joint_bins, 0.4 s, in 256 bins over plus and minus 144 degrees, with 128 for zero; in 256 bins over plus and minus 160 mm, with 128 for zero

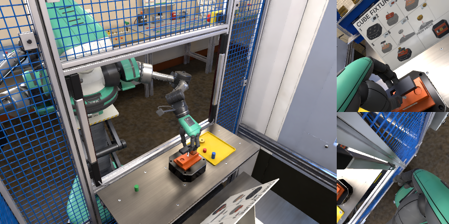R joints 107 58 -32 139 -58 108 -7, 281 -106 378, 18 79 -58, 35 -60 -72, 96, tips 15 -12 123, 21 106 124, 4 106 125, -13 107 122, -28 104 102. L joints 65 63 -48 118 50 -81 54, 544 248 137, 3 -3 -100, -99 -13 -3, 20, tips 15 -29 124, 24 -63 125, 7 -64 125, -10 -43 56, -22 -42 51. Torso joints 192. Base. Camera 1100 -258 821, -67 48 -56, 57 82 2

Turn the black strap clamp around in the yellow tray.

128 128 128 128 128 128 128 255 128 128 128 128 128 128 128 128 128 128 128 128 128 128 128 127 128 128 128 127 129 128 14 128 128 128 128 128 128 128 128 128 128 128 128 128 128 128 128 128 128 128
